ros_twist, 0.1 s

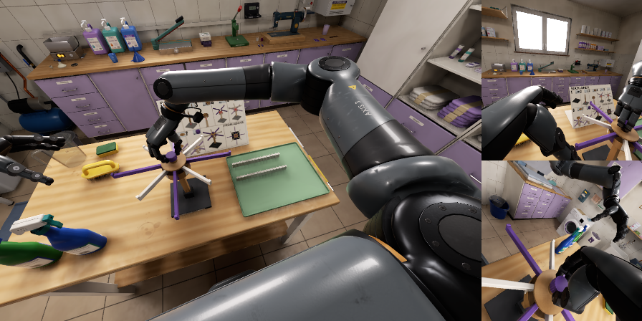R 541 68 286, 1 -1 -100, -27 96 -1, 23, tips 15 25 123, 25 65 125, 6 64 124, -13 40 64. L 538 333 378, 7 -69 -72, -99 7 -15, 96, tips 17 13 122, 29 -106 123, 6 -107 125, -18 -107 121. Base. Head -20 52. Camera 121 -26 714, 58 -21 -78, -34 -94 0

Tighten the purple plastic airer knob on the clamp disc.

right_twist: {linear: {x: 0.002, y: -0.004, z: -0.001}, angular: {x: 0.01, y: 0.00, z: -1.49}}
right_gripper: {position: 0.008}
right_thumb: {thumb_x: 0.000, thumb_y: 0.000, thumb_z: 0.000}
right_index: {index_x: 0.000, index_y: 0.000, index_z: 0.000}
right_middle: {middle_x: 0.000, middle_y: 0.000, middle_z: 0.000}
right_ring: {ring_x: 0.000, ring_y: 0.000, ring_z: 0.000}
left_twist: {linear: {x: 0.000, y: 0.000, z: 0.000}, angular: {x: 0.00, y: 0.00, z: 0.00}}
left_gripper: {position: 0.096}
left_thumb: {thumb_x: 0.000, thumb_y: 0.000, thumb_z: 0.000}
left_index: {index_x: 0.000, index_y: 0.000, index_z: 0.000}
left_middle: {middle_x: 0.000, middle_y: 0.000, middle_z: 0.000}
left_ring: {ring_x: 0.000, ring_y: 0.000, ring_z: 0.000}
cmd_vel: {linear: {x: 0.000, y: 0.000}, angular: {z: 0.00}}
head: {pan: 0.00, tilt: 0.00}
